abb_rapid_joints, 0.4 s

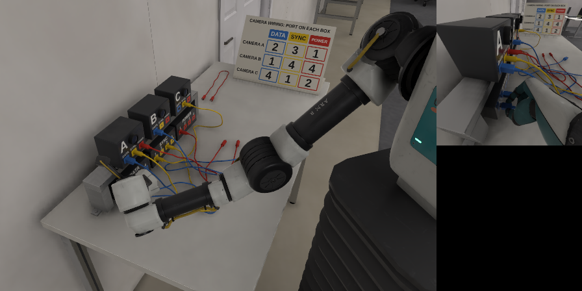R joints 36 7 39 -42 -84 154, 541 -453 37, 39 -41 -83, -74 -67 -2, 0, tips 8 40 123, 15 62 126, 7 45 63, -10 43 56, -22 42 51. Torso joints 452. Base. Camera 511 248 722, -25 -75 -62, -95 32 1
MoveAbsJ [36.3,6.8,39.1,-42.3,-83.7,154.2], vmax, fine, tool0;
g_MoveTo 0.0;
Set_thumb [8.4,39.5,122.9];
Set_index [15.3,62.2,126.5];
Set_middle [6.9,44.9,63.2];
Set_ring [-10.2,43.4,55.9];
Set_little [-21.8,41.6,51.2];
Set_torso [451.9];
Set_base [0.0,0.0,0.0];

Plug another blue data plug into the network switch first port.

MoveAbsJ [36.0,6.9,39.5,-42.6,-83.5,153.9], vmax, fine, tool0;
g_MoveTo 11.1;
Set_thumb [12.0,28.5,123.1];
Set_index [14.8,70.2,125.6];
Set_middle [6.9,44.9,65.2];
Set_ring [-10.2,41.3,58.9];
Set_little [-21.8,40.6,53.2];
Set_base [-0.1,0.1,0.0];
